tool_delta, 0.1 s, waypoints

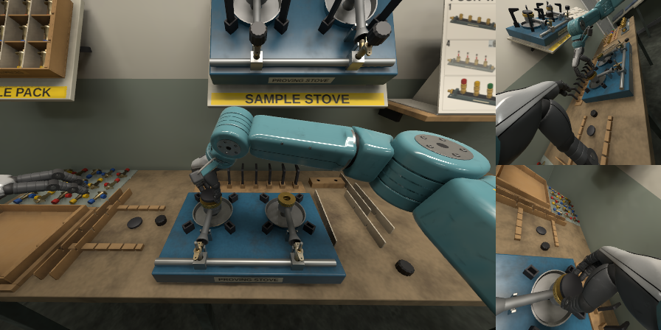R -106 304 339, 1 100 1, -70 0 71, 46, tips 15 11 124, 21 73 126, 4 72 126. L -384 251 198, 19 96 18, -72 26 -65, 96, tips 16 36 106, 21 -130 107, 4 -130 108. Base. Head 0 33. Camera 437, 0 54 84, 100 0 0

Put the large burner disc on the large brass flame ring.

R491485483499501500509t500496500i500507500m500508500 L501500500t499500501i500500500m500500500 B500501500 E499500
